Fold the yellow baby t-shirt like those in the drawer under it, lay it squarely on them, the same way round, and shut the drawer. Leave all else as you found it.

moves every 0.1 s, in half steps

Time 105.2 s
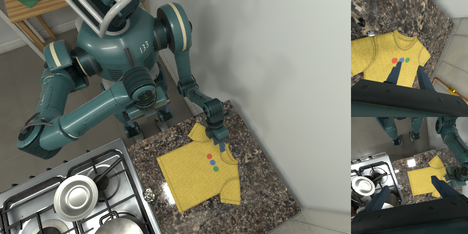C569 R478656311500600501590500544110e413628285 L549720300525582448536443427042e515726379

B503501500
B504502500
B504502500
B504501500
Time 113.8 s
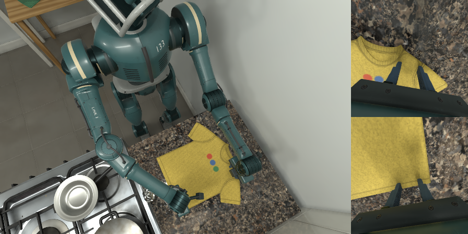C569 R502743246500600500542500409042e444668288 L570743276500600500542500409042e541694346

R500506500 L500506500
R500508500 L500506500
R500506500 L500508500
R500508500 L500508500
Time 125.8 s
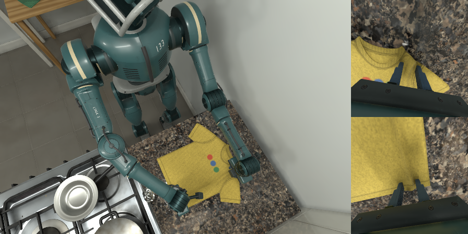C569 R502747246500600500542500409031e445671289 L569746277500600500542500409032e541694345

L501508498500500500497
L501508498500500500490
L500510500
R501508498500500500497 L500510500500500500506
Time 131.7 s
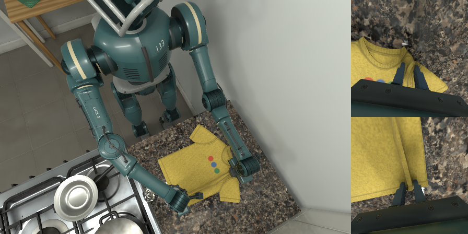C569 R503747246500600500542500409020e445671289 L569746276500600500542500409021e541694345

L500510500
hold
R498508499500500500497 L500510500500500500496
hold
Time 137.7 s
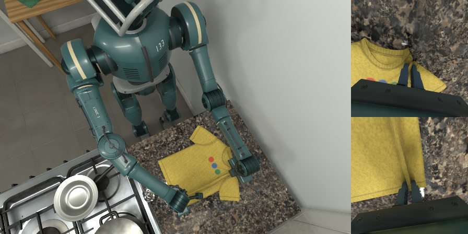C569 R502747246500600500542500409010e445671289 L570746276500600499542499409008e540694346

R500508500500500500497 L500510500502500501497
hold
L500508500500500500504
hold
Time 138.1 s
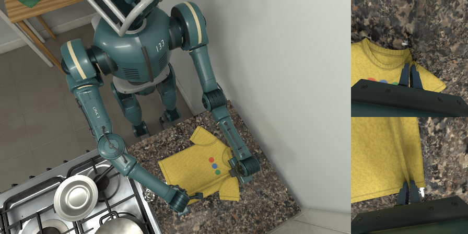C569 R503747246501600500541499409006e445671289 L569746276500600500542500409006e541694346

R498508499502500501497 L501510503502500501497
hold
R498508499500500500503
L500510500500500500500
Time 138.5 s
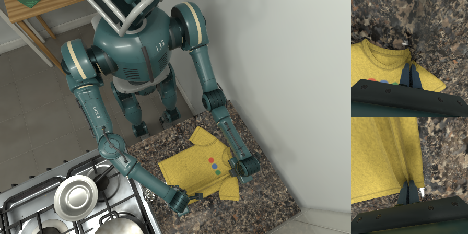C569 R503747246501600500541500409004e445671289 L570746276500600500542500409004e541694345

hold
hold
hold
hold
hold
L500508500
hold
hold
L500510500
hold
hold
hold
hold
hold
L500508500
hold
L500510500
hold
hold
hold
hold
hold
hold
hold
L500508500
hold
hold
L500510500
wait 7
L500508500
hold
hold
L500510500
hold
hold
hold
hold
hold
hold
L500508500
hold
hold
L500510500
hold
hold
hold
hold
hold
hold
L500508500
hold
hold
R498506499 L500506500
R498502499 L500502500
R498496499497500501500 L500496500498500499500
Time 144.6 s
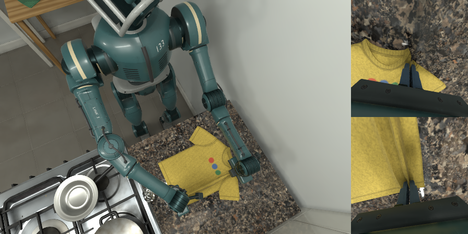C569 R503747246501600500542500409004e445670288 L570746276500600500542500409004e541694346

R498490499 L502490501496500499500
R500482500496500499500 L502482501494500498500
R501478498494500498500 L502478501
R499474497494500498500 L501476498497500497500
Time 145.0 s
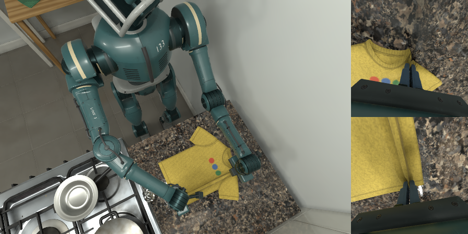C569 R502744246501600497542497409004e441668287 L570743276501600497542497409004e540696347

R501474498494500498500 L501474498495500496500
R501476498494500498500 L501476498494500498500
R501478498 L503478499494500498500
R501480498496500499500 L502480501
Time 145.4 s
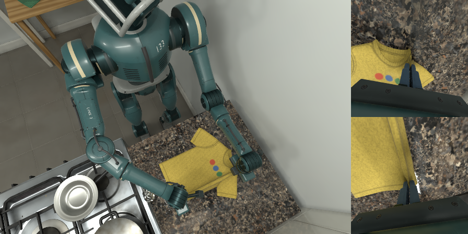C569 R503738245503600493542493409004e438664285 L570738276503600493542492409004e540698348

R501482498496500499500 L500484500497500497500
R500488500 L501488498
R500492500498500499500 L500492500498502499500
hold
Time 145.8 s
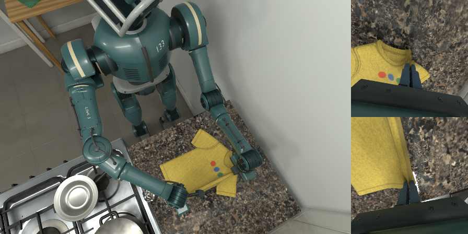C569 R503736245504600491541490410004e437663284 L570735276505600491541490409004e539698348

L500500500
hold
hold
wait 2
R500498500 L500498500498500499500
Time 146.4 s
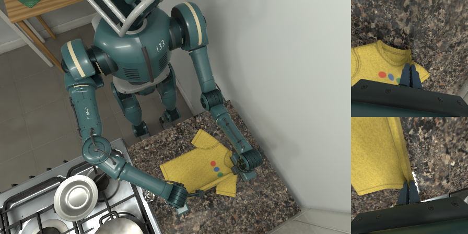C569 R503735245504600491541490410004e436662284 L570735276504600491541490409004e539698348

R500492500498500499500 L500492500496500499500
R501484498494500498500 L500486500494500498500
R499478497493500495500 L501478498493498497500
R499472497490500494500 L501472496491498494500
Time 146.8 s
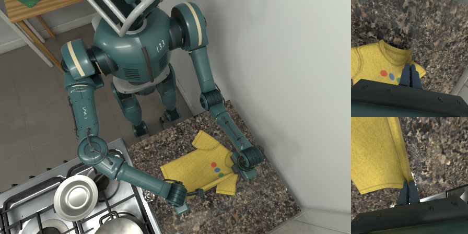C569 R503732245506599487541486410004e434661283 L570731275506599487541485410003e539699349

R501466496487500495500 L501466496490500494500
R501460496487500495500 L501460496486500492500
R502454494486500492500 L501456496483500493500
R502450494482500491500 L501452496483500493500
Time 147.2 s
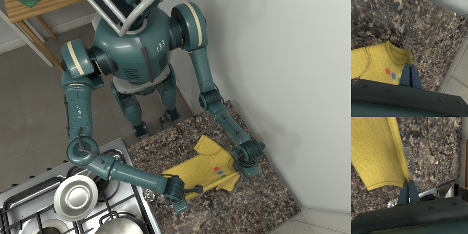C569 R503723244511597477540474412004e429655281 L571722275512596476540474412003e538702350

R502448494482500491500 L502448494482500491500
R502444494482500491500 L502444494480500490500
R503442493480500490500 L503442493480500490500
R503440493480500490500 L505440493480500490500
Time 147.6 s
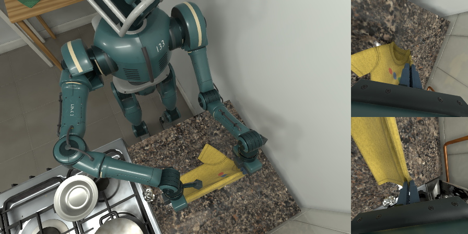C569 R504711242518591463538459417004e423649281 L571711273518591463538459417003e538703351

R504440491480500490500 L506438491480500490500
R504440489482500491500 L504440491481500493500
R506442490481500493500 L504442489481500493500
R506444490483500493500 L507444488484498491500e510490496
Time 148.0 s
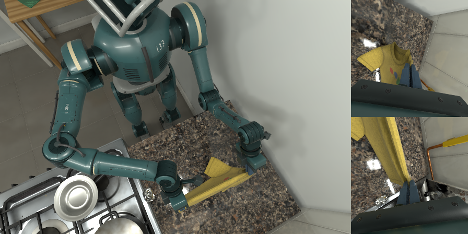C569 R505699240524584452535446423004e419643281 L572698271524584451535446423003e538702350

R504446489485500494500 L507446488486498492500
R505448487490500494500 L507448488488500493500
R505452487490500494500 L505450487487502495500
R505454487489500496500 L505454487489500496500
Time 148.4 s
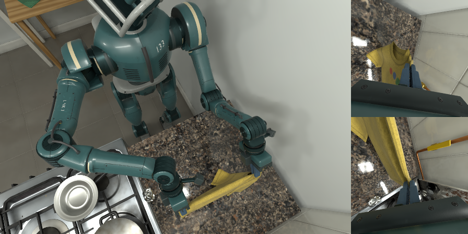C569 R506689238527579446532439427004e418639281 L573688269527579445533439428003e539699348

R507456488491500496500 L507458488491500496500
R507458488491500496500 L507460488491500494500
R505464487493500497500 L507462488491500494500
R504466489493500497500e502482505 L504466489493500497500
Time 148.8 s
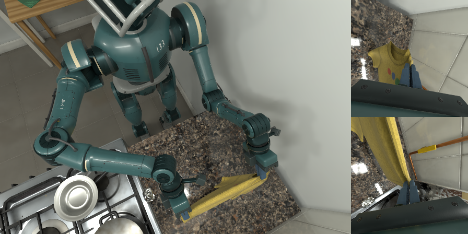C569 R507680235530575440530433432004e418636282 L575679266530574440530433433003e540695346

R504468489493500497500 L504468489493500497500
R504472491493500497500 L506472491493500497500
R504474491495500496500 L506476491495500496500
R503480493495500496500 L503480493496500499500
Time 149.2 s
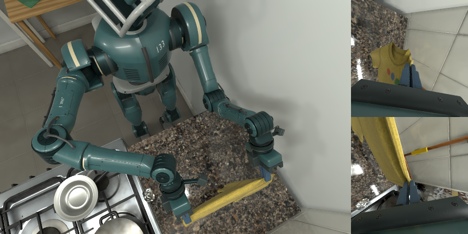C569 R508674233532571437529430435004e418633283 L576673264532571437529429435003e541692344

R503484493 L502484494496500499500
R501490496496500499500 L501488496496500499500
R501492498 L503492499
hold
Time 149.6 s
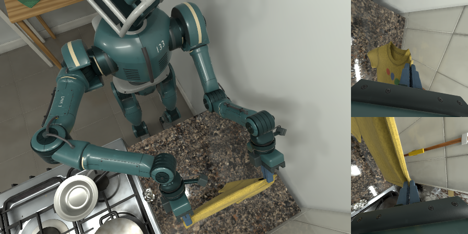C569 R509672232532569436528428436004e418633283 L576671263532569435528428437003e541691344

hold
hold
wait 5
R499504504 L498504506
R496510509499500502500 L494508510
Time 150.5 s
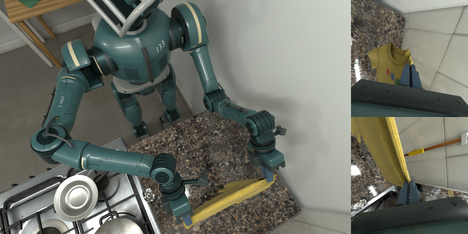C569 R509672232532569436528428436004e418633283 L576671264532569435528428437003e541691344

R492514514 L492512514500498500500
R493514517 L491514516
R493514517 L493516519499498502500
R493516519499500502500 L492516520
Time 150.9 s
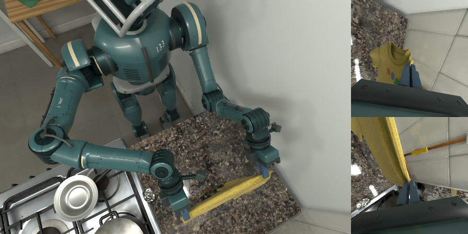C569 R507675236532569435529428437004e416633283 L574674267532569436529428437003e540695346

R491518518 L491518522
R490520520499498502500 L489520522
R489520522 L489520523499500502500
R489522523 L488522525499498502500
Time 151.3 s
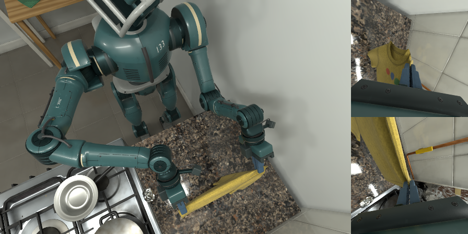C569 R505679240532569435530428437004e414634282 L572678272532569435530428438003e538700349

R488524525499500502500 L487524527
R488526525 L487526527e497528525
R487528527 L486528529
R486530529 L488530530
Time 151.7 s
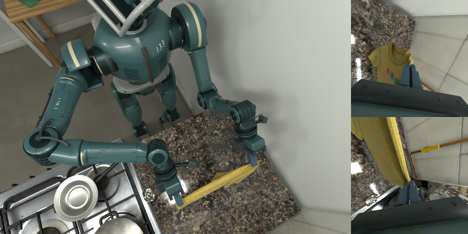C569 R503684245531569435531428438004e411636282 L569683277532569436531428438003e537707354

R484532530501500503500 L486532531
R483534532 L485534533
R485536533 L485536533501500503500
R485536533 L485536533
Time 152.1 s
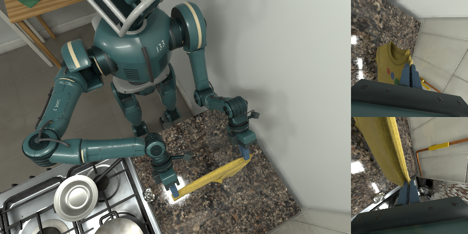C569 R499690251531570435531429437004e409638281 L566690283532569435531428438003e533714360

R484536535e490508498 L484536535
R484538535e490508498 L484538535
R484538535502500501500 L484538535
R482540534 L484540535503500499500
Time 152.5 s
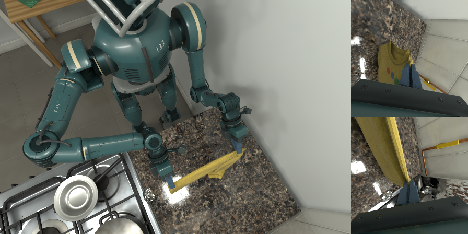C569 R496699260531570436531429437004e408641281 L562699292531570436531428438003e530721368

R482540536 L484540535
R483540536503500499500 L484540535
R484540535 L485538533
R483540532 L485538533502500501500e486520551
